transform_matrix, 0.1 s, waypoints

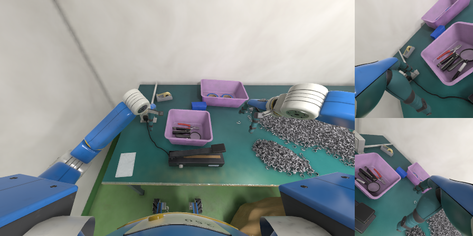R 462 -300 362, 0 1 -100, 100 0 0, 91, tips 15 -7 124, 21 99 126, 4 100 125. L 536 129 270, -10 1 -99, -99 3 10, 96, tips 15 9 124, 21 -103 125, 4 -102 126. Base. Head 0 49. Camera 131 -1 755, 66 0 -75, 0 -100 0
right matrix: 0.004 1.000 -0.002 0.462 1.000 -0.004 0.007 -0.300 0.007 -0.002 -1.000 0.362; gripper: 0.091; thumb: 0.015 -0.007 0.124; index: 0.021 0.099 0.126; middle: 0.004 0.100 0.125
left matrix: -0.028 -0.994 -0.102 0.536 -1.000 0.028 0.007 0.129 -0.004 0.102 -0.995 0.270; gripper: 0.096; thumb: 0.015 0.009 0.124; index: 0.021 -0.103 0.125; middle: 0.004 -0.102 0.126
base: 0.000 0.000 0.000
head: 0.001 0.850

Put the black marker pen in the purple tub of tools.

right matrix: 0.004 1.000 -0.001 0.462 1.000 -0.004 0.006 -0.300 0.006 -0.001 -1.000 0.362; gripper: 0.096; thumb: 0.015 -0.012 0.122; index: 0.021 0.106 0.124; middle: 0.004 0.106 0.125
left matrix: -0.026 -0.995 -0.099 0.512 -1.000 0.025 0.009 0.153 -0.006 0.099 -0.995 0.287; thumb: 0.016 0.012 0.124; index: 0.021 -0.105 0.124; middle: 0.004 -0.107 0.126
head: 0.005 0.850
